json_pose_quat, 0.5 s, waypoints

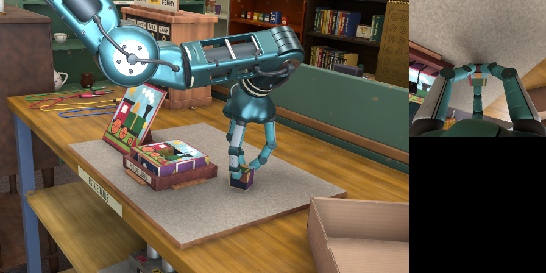R 532 118 51, 0 0 -100, 37 -93 0, 32, tips 0 -14 154, 13 7 152, -39 22 153. Base. Camera 241 -718 406, 23 92 -33, 97 -22 4
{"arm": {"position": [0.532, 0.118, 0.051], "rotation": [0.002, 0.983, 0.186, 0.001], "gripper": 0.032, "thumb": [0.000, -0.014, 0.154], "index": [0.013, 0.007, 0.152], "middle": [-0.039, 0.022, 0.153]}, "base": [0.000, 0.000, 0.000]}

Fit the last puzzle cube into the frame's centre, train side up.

{"arm": {"position": [0.526, 0.122, 0.079], "rotation": [0.002, 0.985, 0.173, 0.001], "gripper": 0.017, "thumb": [0.000, -0.012, 0.152], "index": [0.011, 0.006, 0.152], "middle": [-0.033, 0.019, 0.152]}}
